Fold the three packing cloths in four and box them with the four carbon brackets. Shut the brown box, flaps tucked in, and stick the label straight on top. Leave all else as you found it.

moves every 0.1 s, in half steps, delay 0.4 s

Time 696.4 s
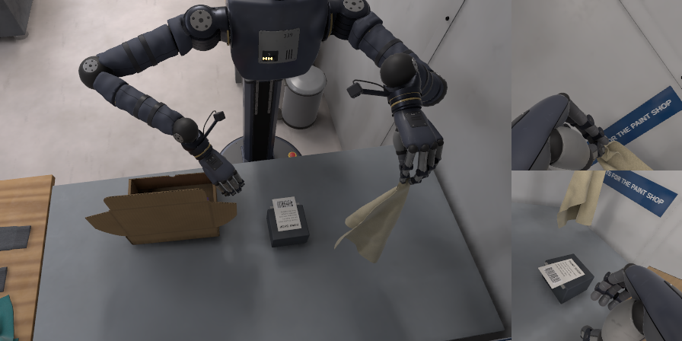C561 R490751381530595502562482423036t515522624i521572625m504572625r487573622l472575609e392698439 L582665338508582444488557581000t511459624i521454624m505447625r488453622l472451609e625691422

hold
hold
hold
hold
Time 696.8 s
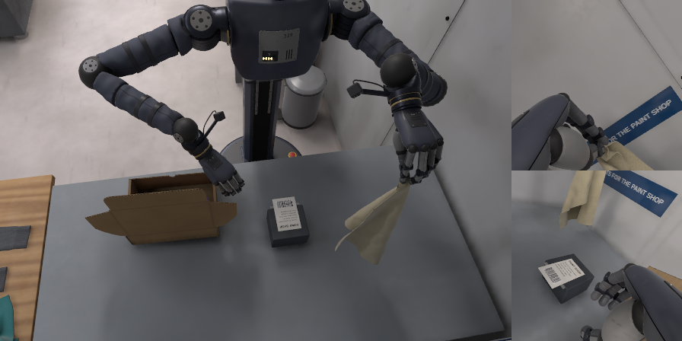C561 R490751381530595502562482423036t515522624i521572625m504572625r487573622l472575609e392698439 L582665338508582444488557581000t511459624i521454624m505447625r488453622l472451609e625691422

hold
hold
hold
hold
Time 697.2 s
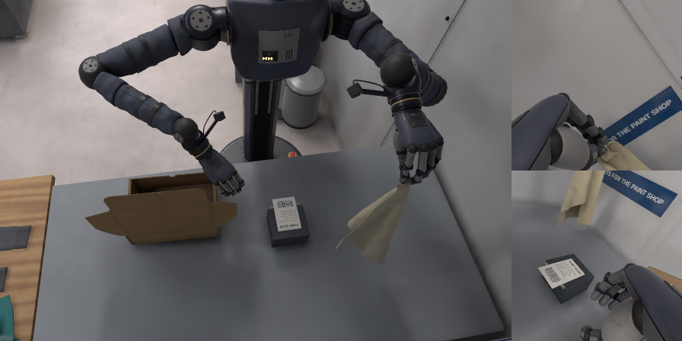C561 R490751381530595502562482423036t515522624i521572625m504572625r487573622l472575609e392698439 L582665338508582444488557581000t511459624i521454624m505447625r488453622l472451609e625691422

hold
hold
hold
hold
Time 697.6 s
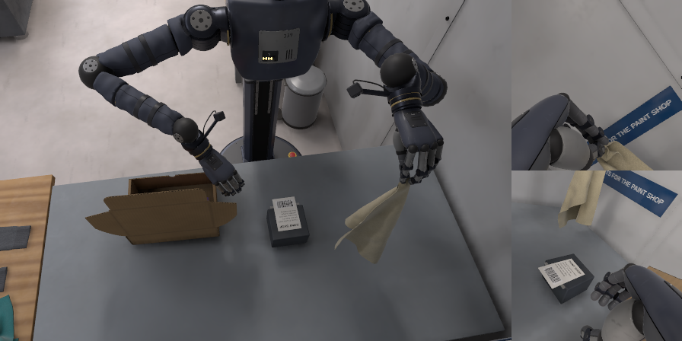C561 R490751381530595502562482423036t515522624i521572625m504572625r487573622l472575609e392698439 L582665338508582444488557581000t511459624i521454624m505447625r488453622l472451609e625691422

hold
hold
hold
hold
